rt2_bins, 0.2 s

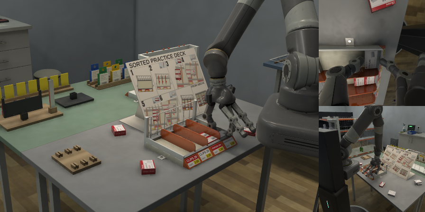R 332 -137 54, -17 8 -98, -91 36 19, 41, tips 0 -33 176, 30 125 157, 0 31 178, -30 125 157. Base. Camera 20 1178 680, 37 -85 -37, -91 -41 3

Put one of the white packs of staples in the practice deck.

0 129 127 134 128 128 126 187 128 128 128 128 128 128 128 128 128 128 128 128 128 128 128
